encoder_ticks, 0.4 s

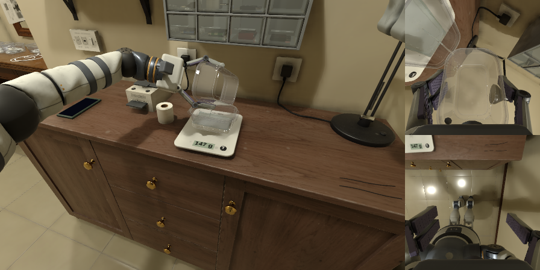R joints 170 24 78 80 -39 -111 60, 325 -113 336, 0 0 -100, 0 -100 0, 120. L joints 110 42 92 52 -18 -63 39, 614 161 157, 30 -92 -25, 55 -5 83, 95. Torso joints 387. Camera 142 29 362, 76 27 -60, 33 -94 0
3978,2324,2932,2963,1609,785,2733,120,3301,2523,3095,2641,1838,1333,2496,95,387

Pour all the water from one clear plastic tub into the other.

3978,2324,2931,2962,1609,785,2733,120,3301,2523,3094,2640,1838,1332,2496,83,387
